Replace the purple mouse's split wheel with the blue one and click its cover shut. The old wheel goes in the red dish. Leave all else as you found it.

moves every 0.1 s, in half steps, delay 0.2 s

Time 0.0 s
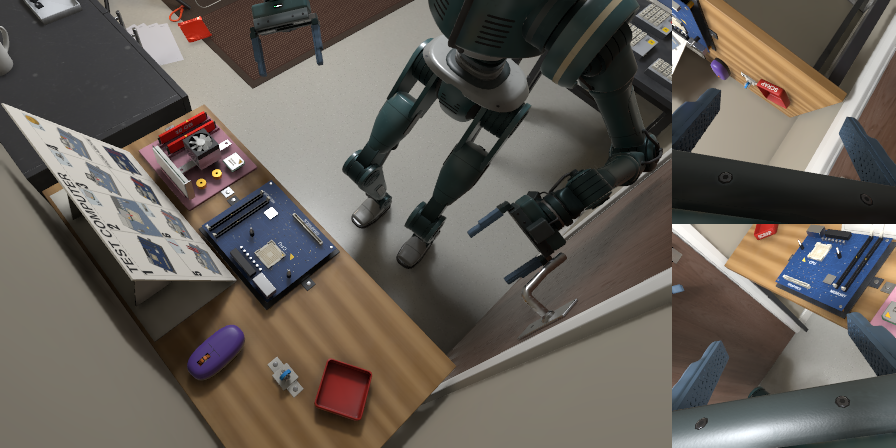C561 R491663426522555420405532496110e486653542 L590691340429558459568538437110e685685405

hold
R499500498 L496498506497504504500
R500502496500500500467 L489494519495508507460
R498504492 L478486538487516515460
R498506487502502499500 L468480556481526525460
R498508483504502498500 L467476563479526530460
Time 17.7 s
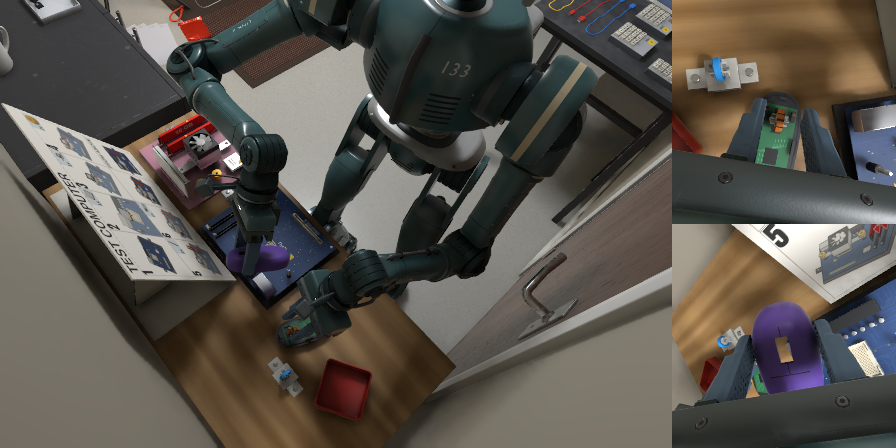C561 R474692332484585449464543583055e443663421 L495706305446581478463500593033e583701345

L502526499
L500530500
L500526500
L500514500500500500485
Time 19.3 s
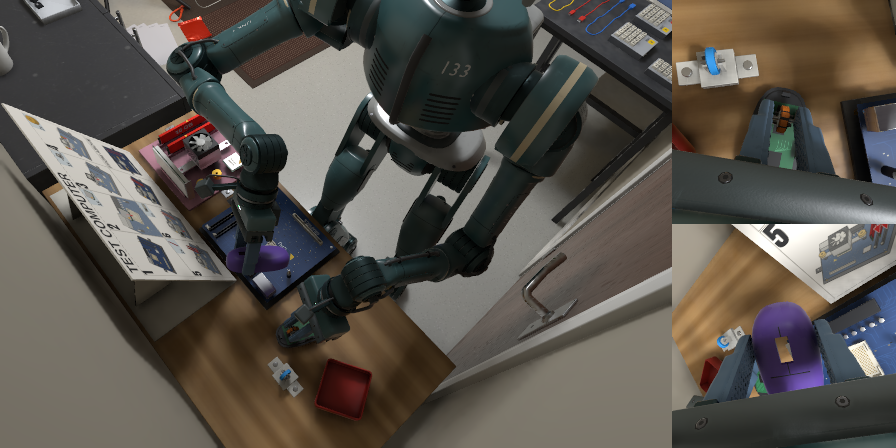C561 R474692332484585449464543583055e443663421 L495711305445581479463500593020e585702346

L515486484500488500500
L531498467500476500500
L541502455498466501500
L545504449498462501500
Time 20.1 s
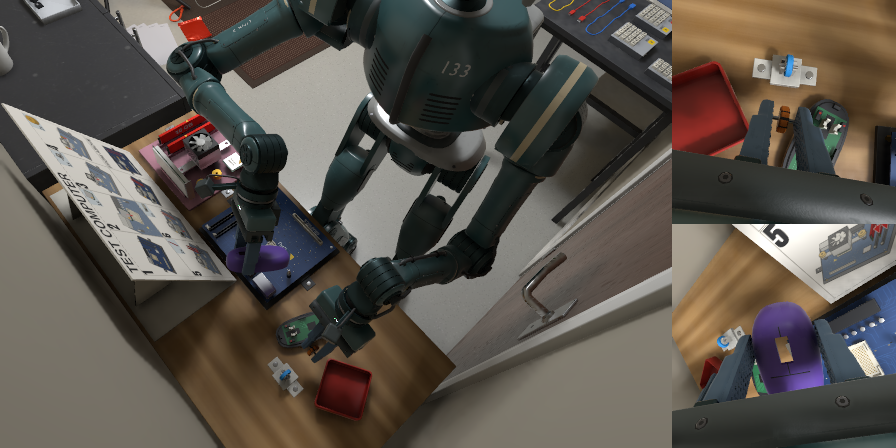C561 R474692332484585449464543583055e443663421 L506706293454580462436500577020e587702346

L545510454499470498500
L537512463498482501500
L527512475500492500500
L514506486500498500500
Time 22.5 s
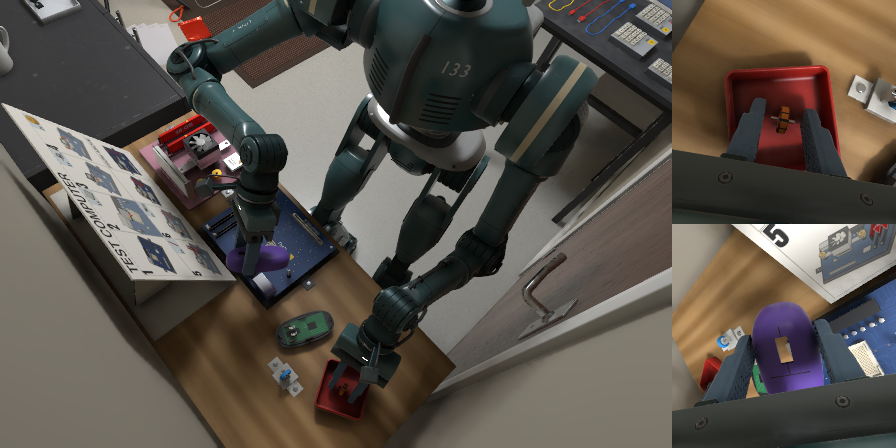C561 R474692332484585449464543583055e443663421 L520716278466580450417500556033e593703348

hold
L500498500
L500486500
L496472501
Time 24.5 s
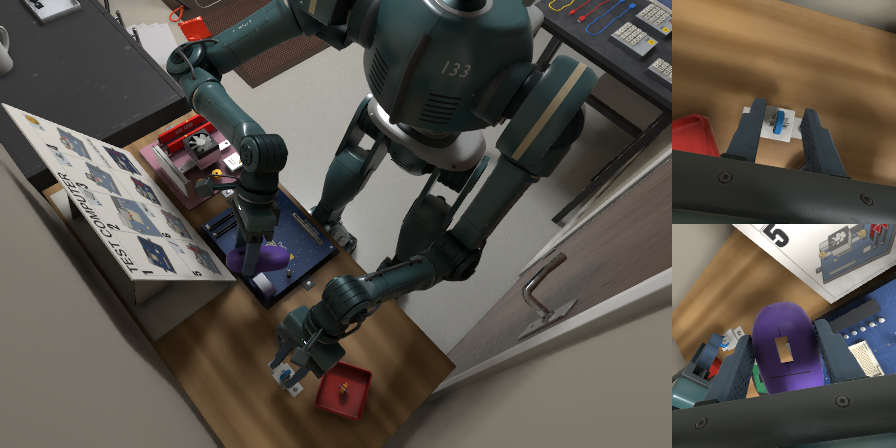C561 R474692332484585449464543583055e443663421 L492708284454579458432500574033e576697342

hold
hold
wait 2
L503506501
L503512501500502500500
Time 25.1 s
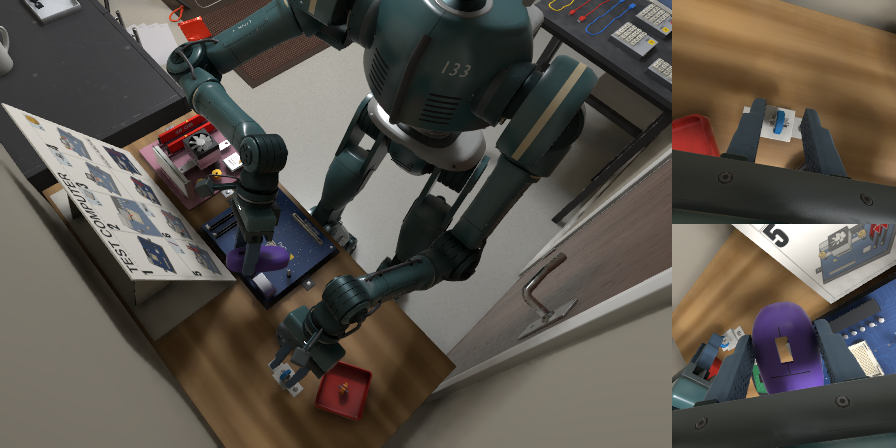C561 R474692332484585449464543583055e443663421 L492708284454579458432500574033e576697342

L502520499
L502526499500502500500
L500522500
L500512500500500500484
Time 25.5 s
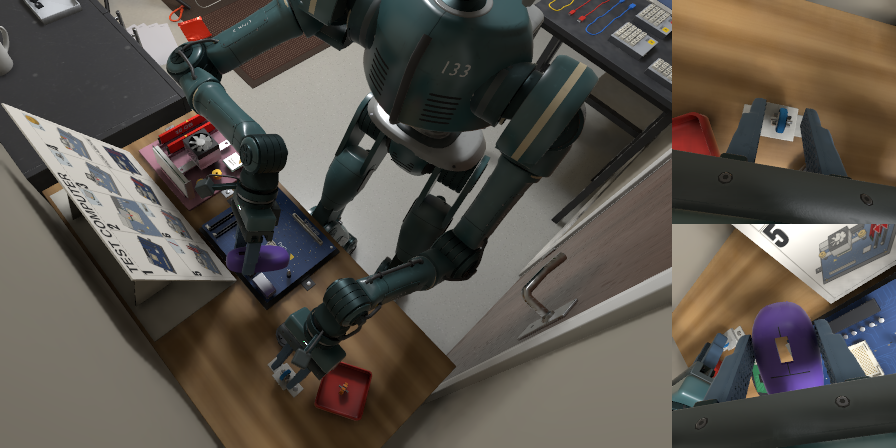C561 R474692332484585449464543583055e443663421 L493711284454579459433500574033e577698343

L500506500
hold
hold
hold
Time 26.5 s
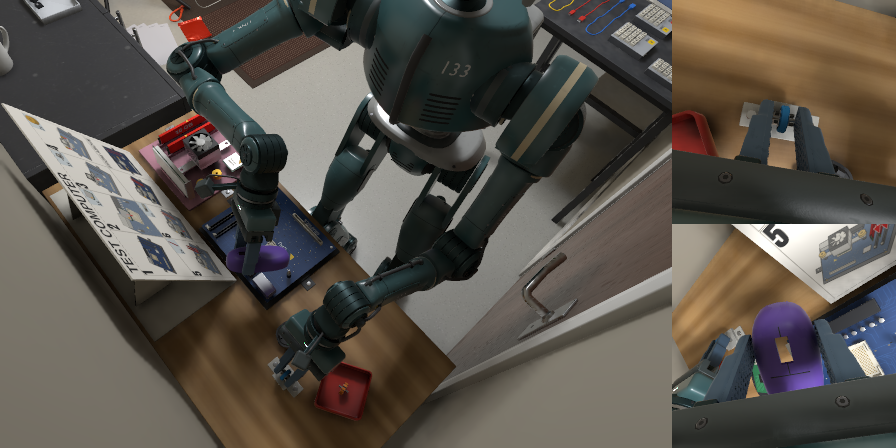C561 R474692332484585449464543583055e443663421 L493712284454579459433500575020e578698343

L500474506500504500500
L500486513500510500500
L503496526501518497500
L505498543501526497500
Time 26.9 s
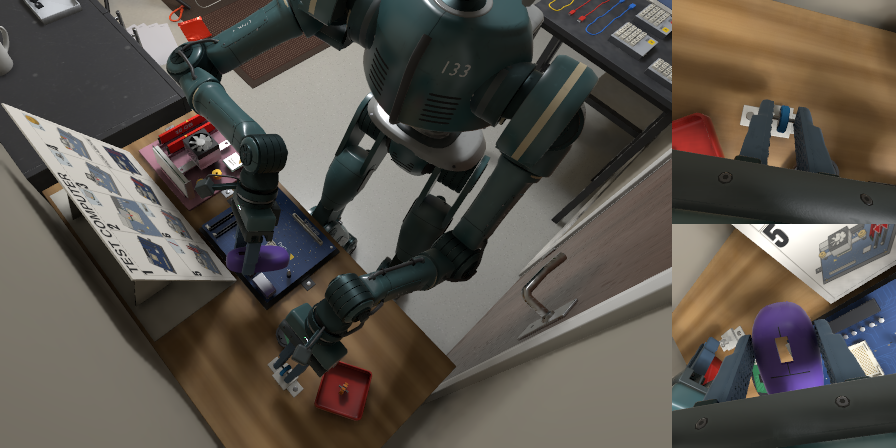C561 R474692332484585449464543583055e443663421 L493706285453579460435500576020e577697342

L505500549501530497500
L504502552503530497500
L504502552504526499500
L505504549502522499500
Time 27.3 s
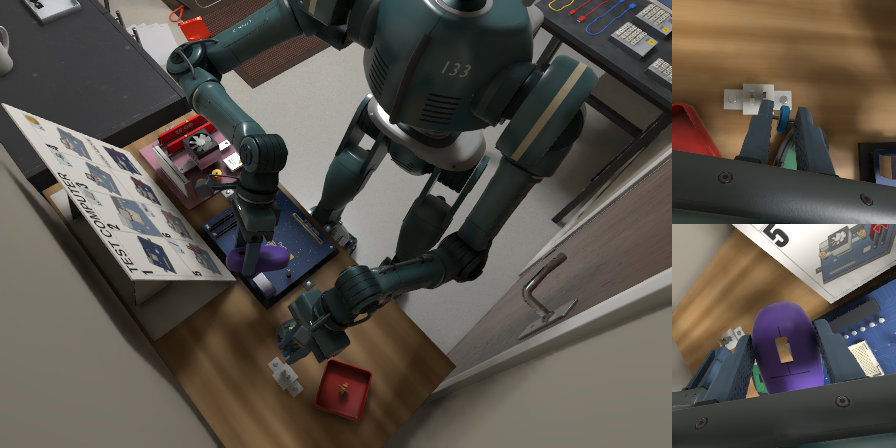C561 R474692332484585449464543583055e443663421 L494706295448580470451501587020e580698342

L506506540502514499500
L503506526500506500500
hold
L501502502
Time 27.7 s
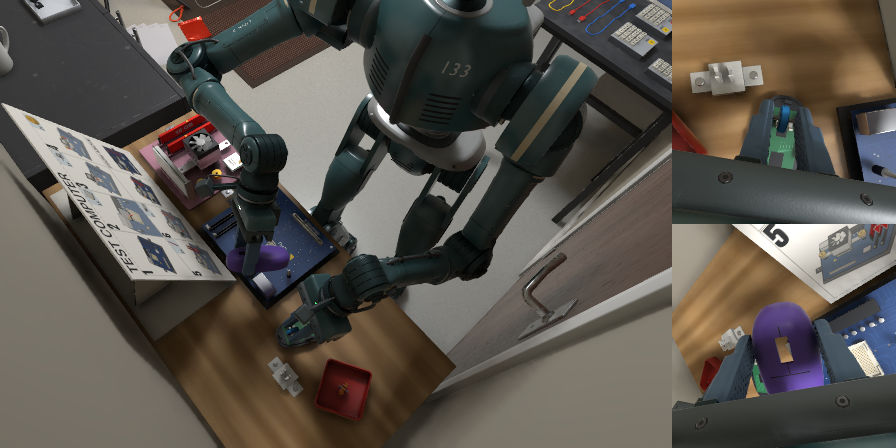C561 R474692332484585449464543583055e443663421 L495707304445581479464500593020e584700344

L500500500
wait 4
L497498499
hold
hold
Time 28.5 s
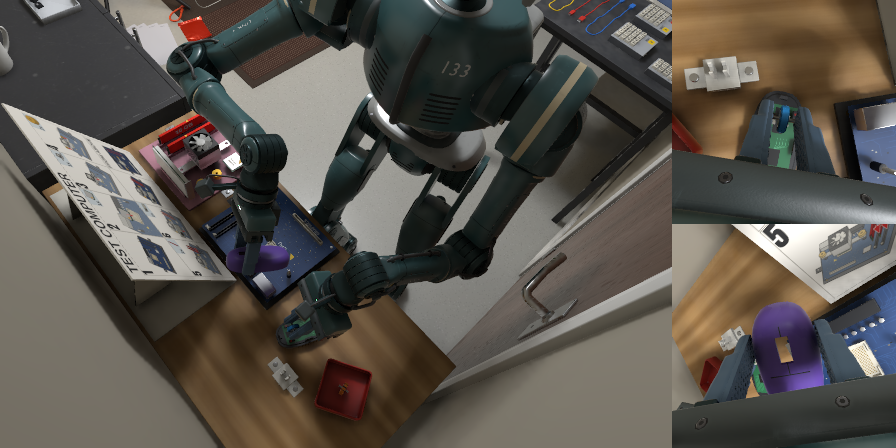C561 R474692332484585449464543583055e443663421 L495707305445581479464500593020e585701345

hold
L501502502500498500500
L503506501
L501508502
L500510500
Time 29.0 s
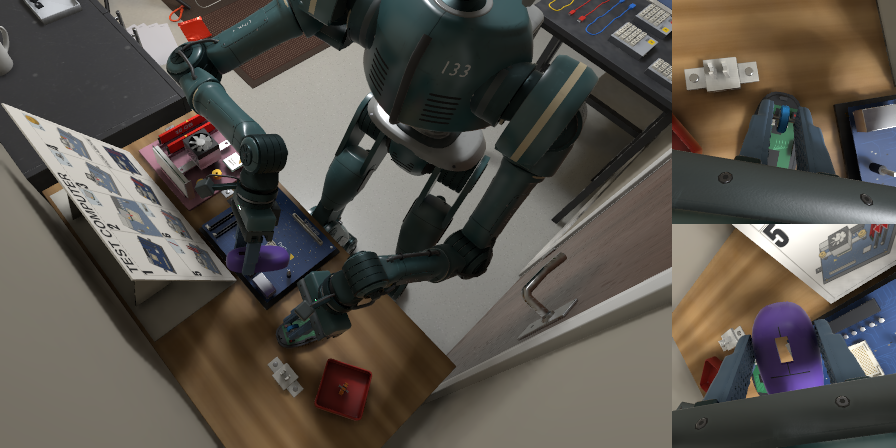C561 R474692332484585449464543583055e443663421 L495707305445581478463500593020e584701345

L500512500
L502512499
hold
L500502500
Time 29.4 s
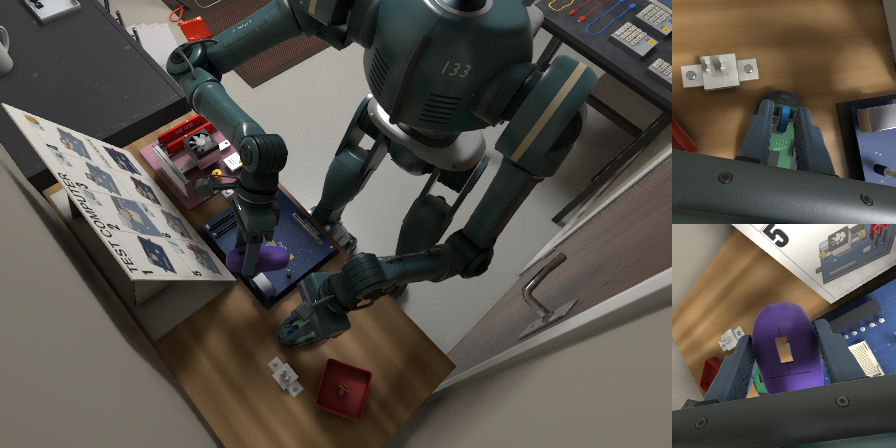C561 R474692332484585449464543583055e443663421 L495709305445581478463500593020e585701346

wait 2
L500506500
L500512500
L500514500
L500512500499498498513
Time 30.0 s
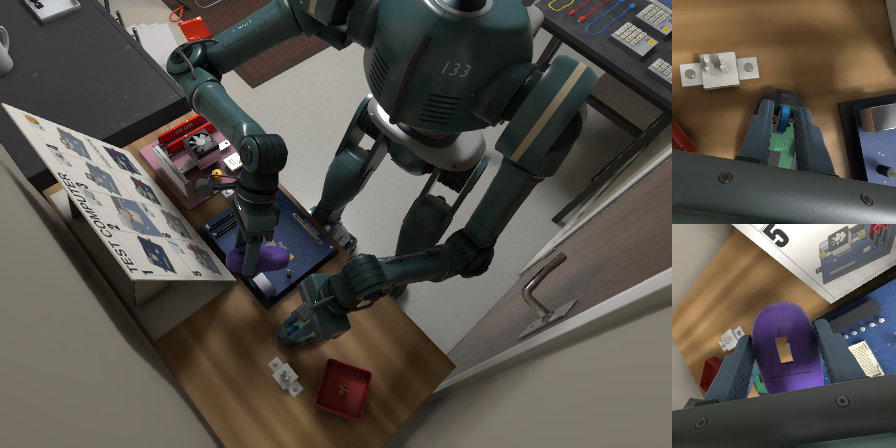C561 R474692332484585449464543583055e443663421 L495711305445581478463500593020e586701346

L500508500
L500504500500500500500
hold
hold
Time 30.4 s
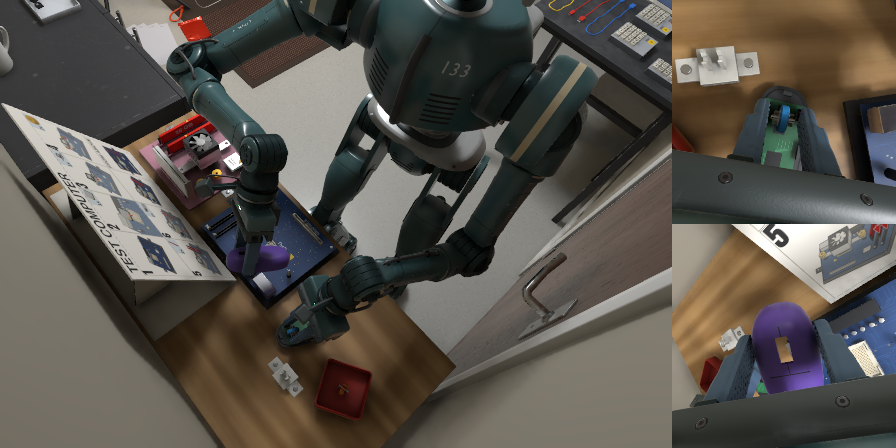C561 R474692332484585449464543583055e443663421 L495713305446581477462501593032e586702347

hold
hold
hold
hold
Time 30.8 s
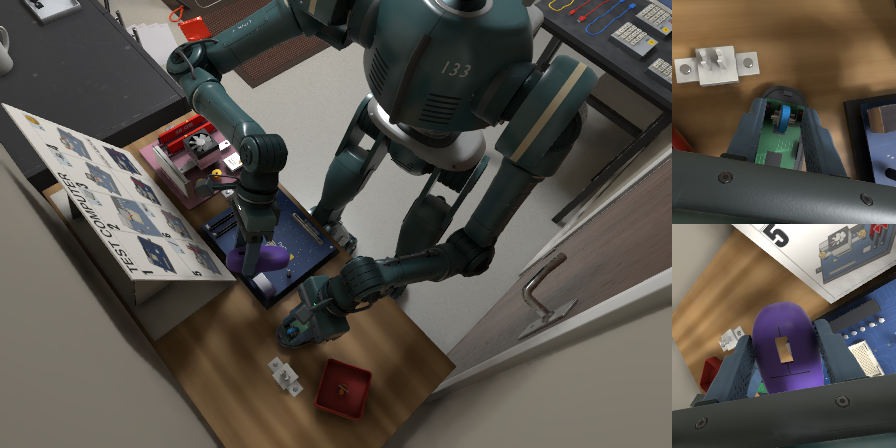C561 R474692332484585449464543583055e443663421 L495713305446581478462500593033e586702347

hold
hold
hold
hold
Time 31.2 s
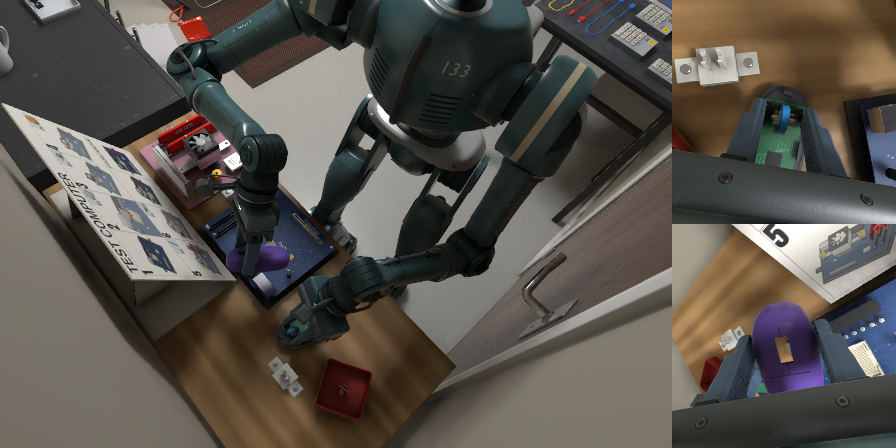C561 R474692332484585449464543583055e443663421 L495713305446581478462500593033e586702347

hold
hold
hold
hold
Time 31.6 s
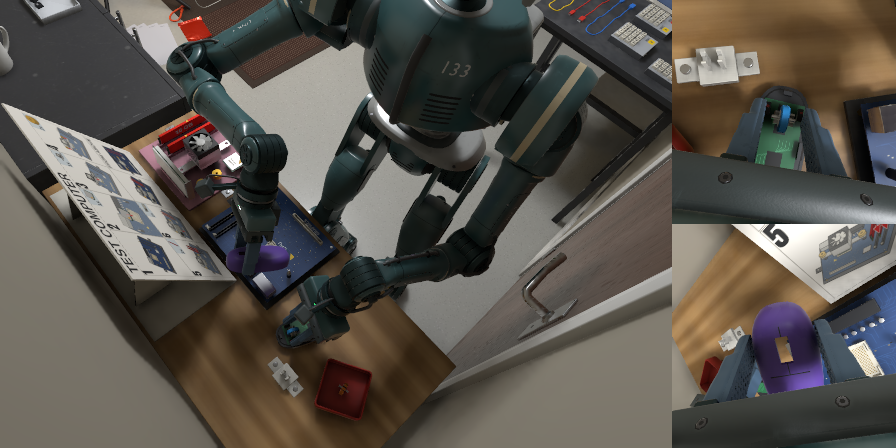C561 R474692332484585449464543583055e443663421 L495713305446581478462500593033e586702347

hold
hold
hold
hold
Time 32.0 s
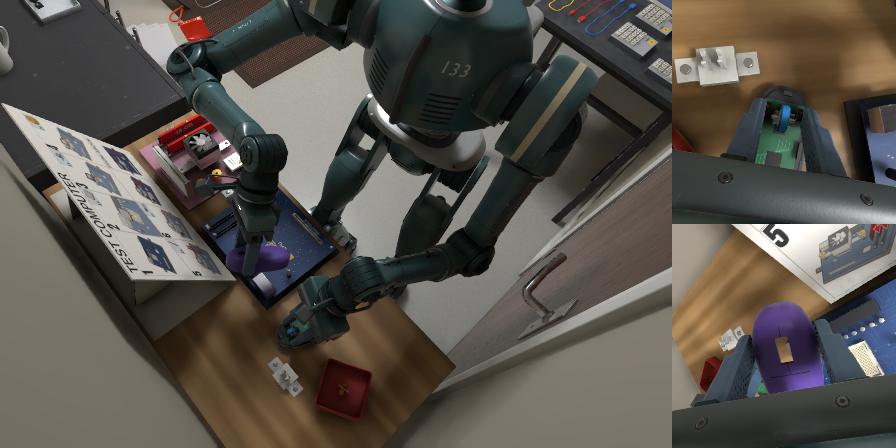C561 R474692332484585449464543583055e443663421 L495713305446581478462500593033e586702347

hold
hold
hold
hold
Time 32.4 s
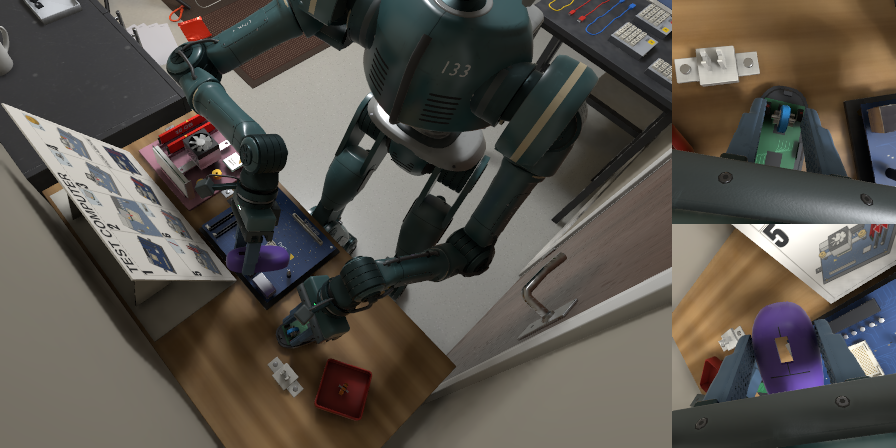C561 R474692332484585449464543583055e443663421 L495713305446581478462500593033e586702347

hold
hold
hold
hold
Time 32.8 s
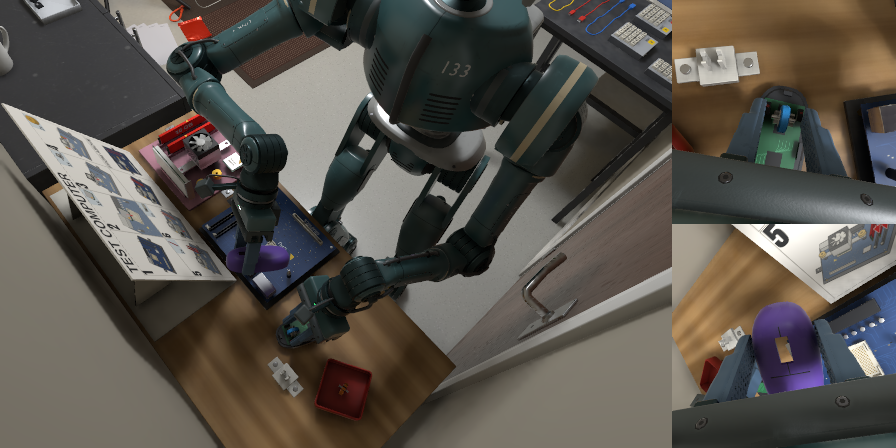C561 R474692332484585449464543583055e443663421 L495713305446581478462500593033e586702347

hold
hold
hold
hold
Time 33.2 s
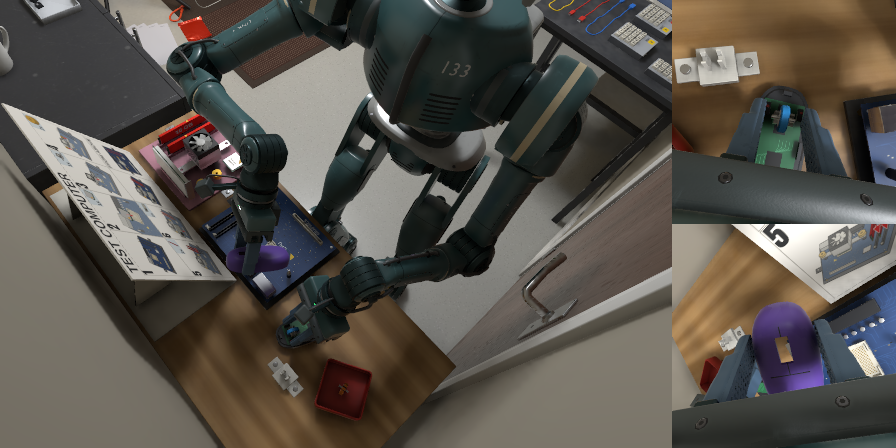C561 R474692332484585449464543583055e443663421 L495713305446581478462500593033e586702347

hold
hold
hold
L500488500
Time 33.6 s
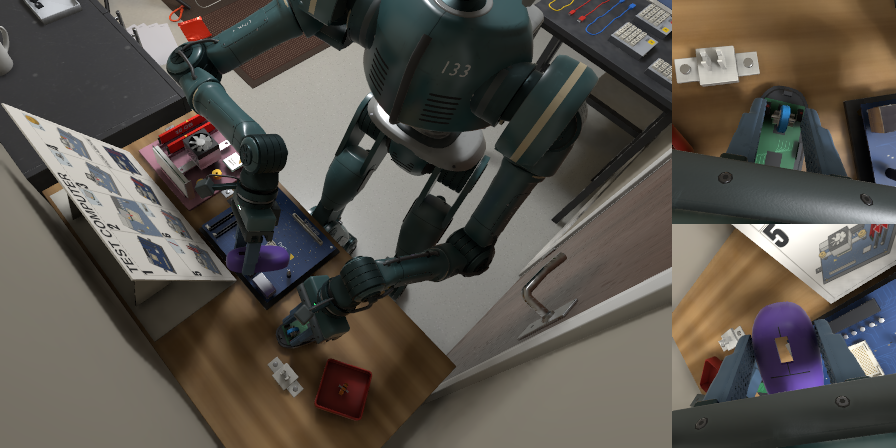C561 R474692332484585449464543583055e443663421 L495713305446581478462500593033e586702347

R503502497504500499500 L503474501
R515512488512500498500 L515462499499496503500
R528520477519498495500 L533460498497492503500
R538526469530496493500 L565474497496484506500e542516523
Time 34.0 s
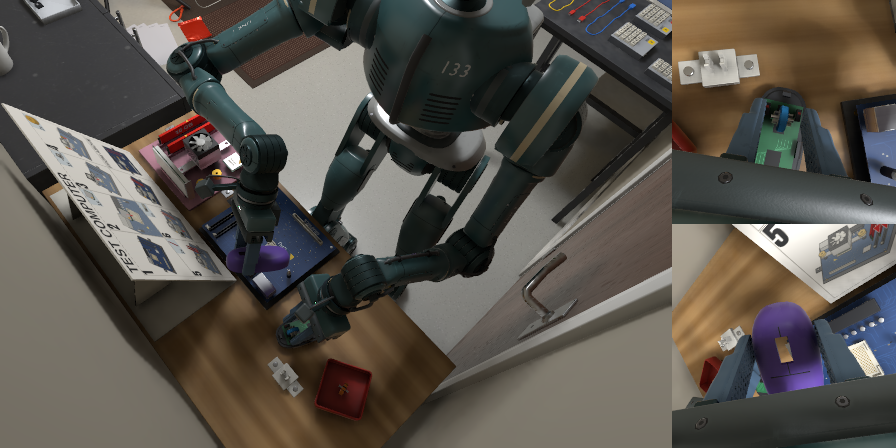C561 R474692331484585450464542583055e443663420 L495710306446581478462500593033e586701346

R543528467533496492500 L590492497495478510500e571524542
R549530465535496491500 L603500496493476511500
R548530463535496491500 L605500496493474511500
R546528462533496492500 L593498498493476511500
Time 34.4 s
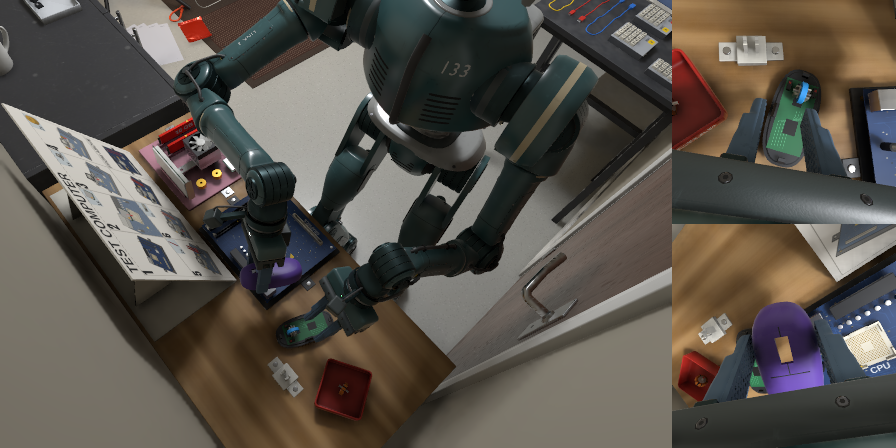C561 R482698325489594468464526590055e450662406 L508705305445577469452501588033e595704351

R545528460531496493500 L578500497494482507500
R542528446521498494500 L546500498497490503500
R536530436509498497500 L516500498
R521534452502500499500 L502500499500498500500
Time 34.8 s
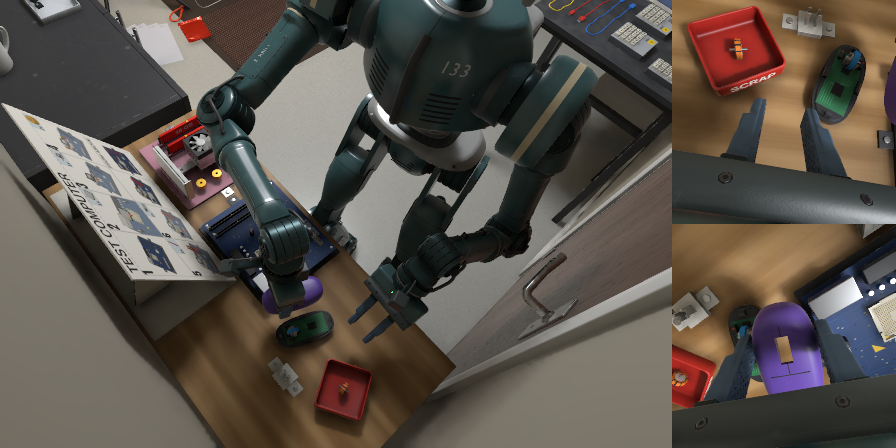C561 R492704317496600494462504592055e464659388 L529704305445571456438500579033e613707362

R509538473
R502534489
R499526496
R499514498
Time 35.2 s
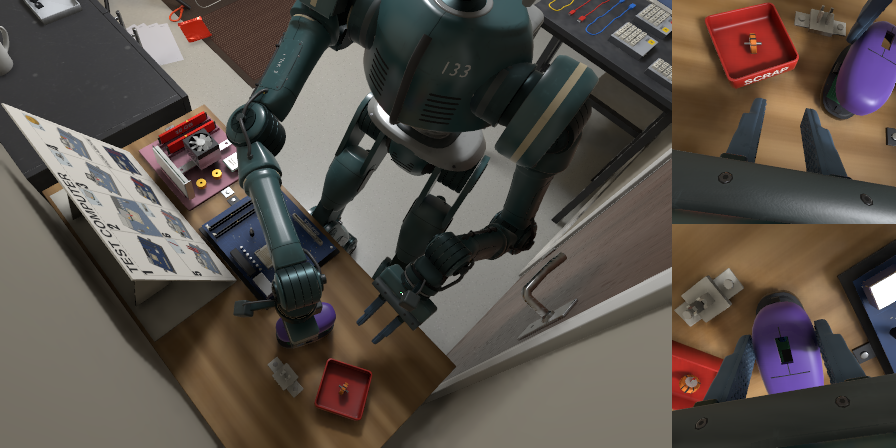C561 R498712307497600499461500592055e477657379 L531704304446571455436500577033e615706363

hold
R500500500
hold
R498500501
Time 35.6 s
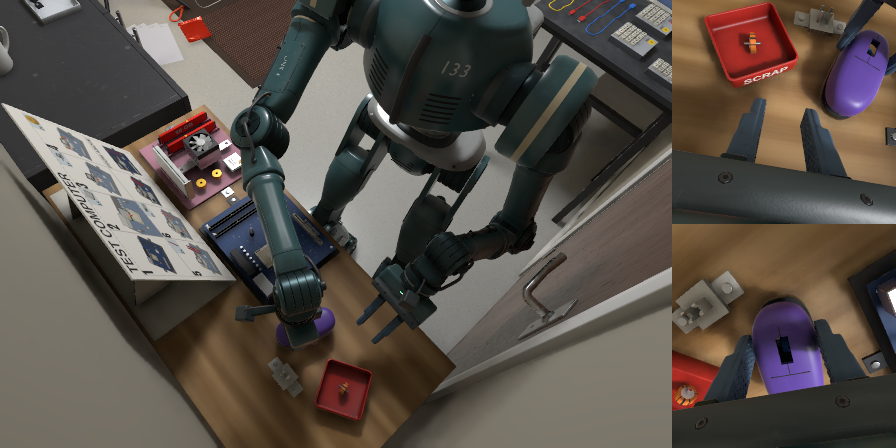C561 R498715306497600498462501592055e479658379 L531704304446571455436500577033e615706363

hold
hold
hold
R498498501
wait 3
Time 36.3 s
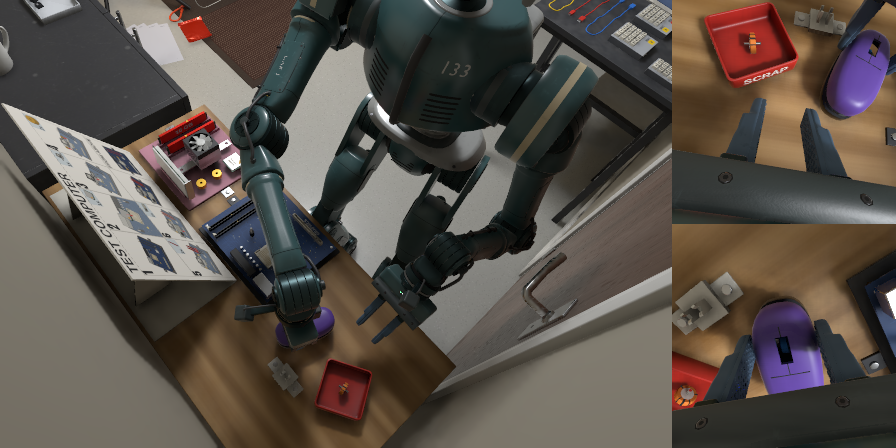C561 R497715306497600498462501592055e478658379 L531704304446571455436500577033e615706363

R502502499
R502506499500498500500
R502510499
R502514499
R500518500
R500520500
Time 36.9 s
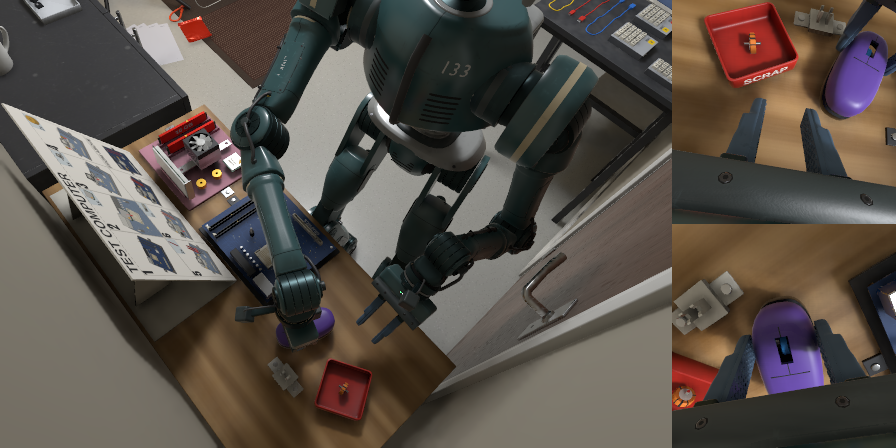C561 R498716306497600498461501592055e479659379 L531704304446571455436500577033e615706363

R500522500
R500530500
R500532500
R500528500
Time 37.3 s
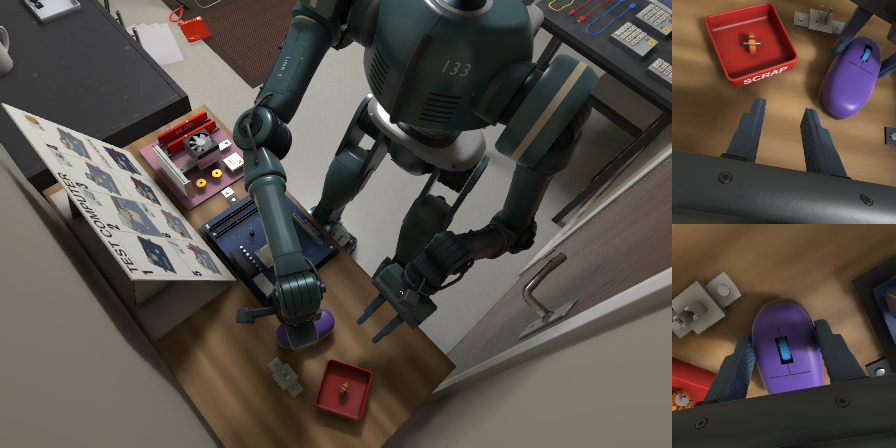C561 R498718306497600498461501592055e480659379 L531704305446571455436500577033e615706363

R500514500
R500502500
R500494500
R500488500
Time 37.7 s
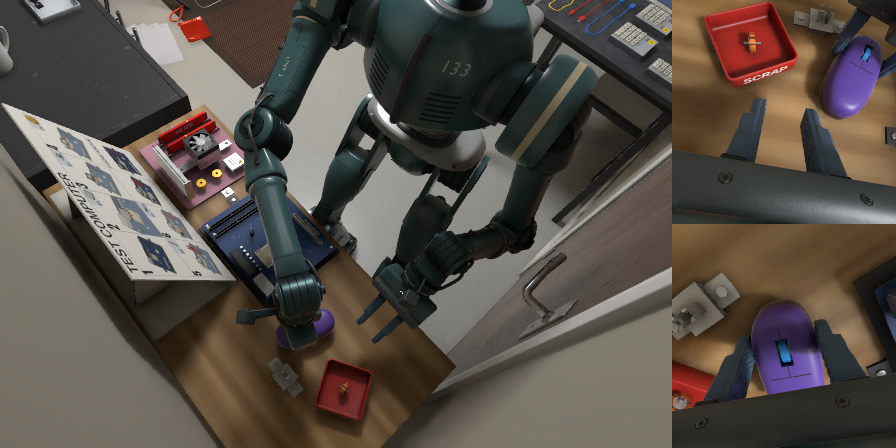C561 R498719306497600499461500592055e480659379 L531705305446571455436500577033e615706363

R500488500
R500494500 L500500500
hold
hold
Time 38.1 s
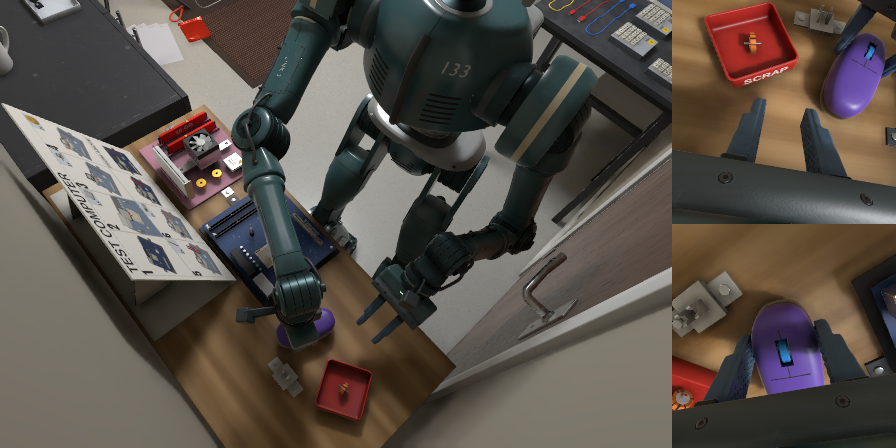C561 R498717306497600498461501592055e479659379 L531704304446571455436500577033e615707363

R500504500
R500508500501500497500
R500510500
R500508500502500499516
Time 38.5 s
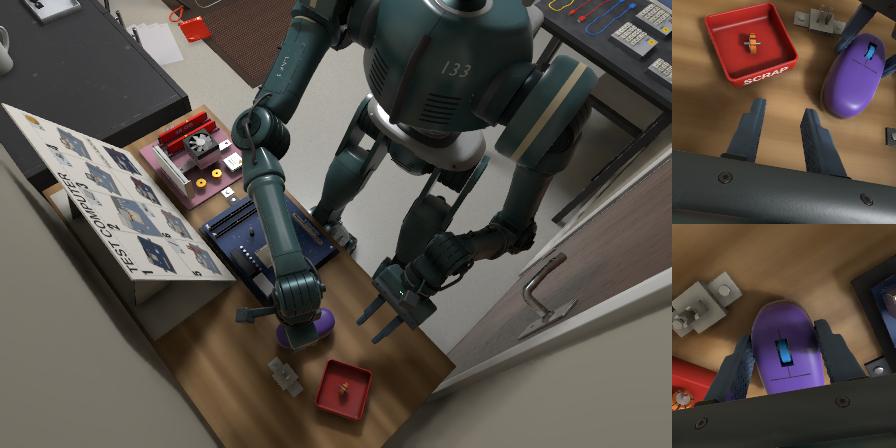C561 R498718306497600498461500592055e479659379 L531704304446571455436500577033e615706363

hold
hold
hold
R500500500498500501500
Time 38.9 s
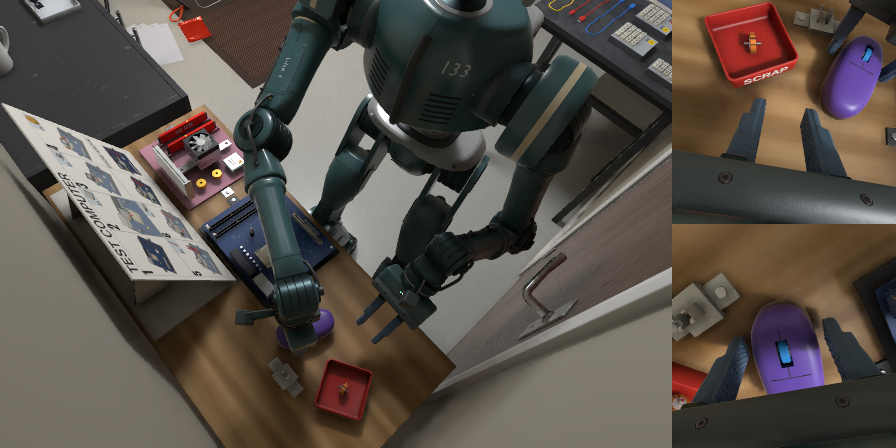C561 R498719306498600500461500592071e480659379 L531704304446571455436500577033e615706363

R500500500496500506500
R500502500496500512500
R499500498492500520500
R499498498489500528500
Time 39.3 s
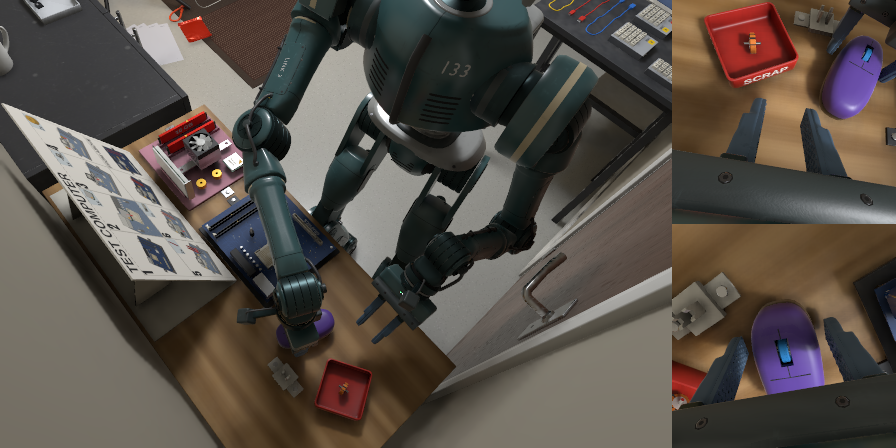C561 R498719306495600498461500592071e479660379 L531704304446571455436500577033e615706363

R497496499488502530500
R498496501488502530500
R498496501486500533500
R497496499488500530500
